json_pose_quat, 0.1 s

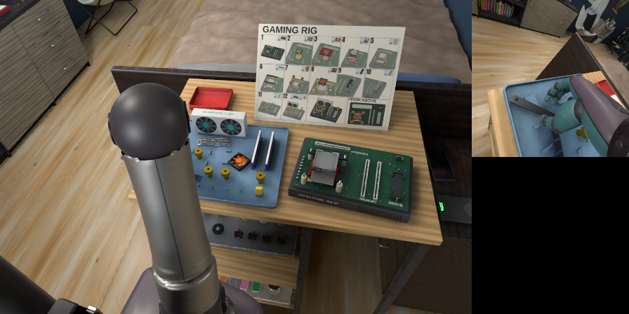R 420 286 39, -3 5 -100, 64 77 2, 27, tips 15 26 125, 24 67 125, 6 67 125, -10 40 66, -22 39 59. Base. Camera -109 -193 774, 62 28 -73, 33 -94 -8
{"arm": {"position": [0.420, 0.286, 0.039], "rotation": [0.022, -0.342, -0.939, -0.016], "gripper": 0.027, "thumb": [0.015, 0.026, 0.125], "index": [0.024, 0.067, 0.125], "middle": [0.006, 0.067, 0.125], "ring": [-0.010, 0.040, 0.066], "little": [-0.022, 0.039, 0.059]}, "base": [0.000, 0.000, 0.000]}

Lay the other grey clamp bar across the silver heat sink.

{"arm": {"position": [0.419, 0.286, 0.034], "rotation": [0.021, -0.346, -0.938, -0.007], "gripper": 0.026, "index": [0.024, 0.068, 0.125], "little": [-0.021, 0.039, 0.059]}}
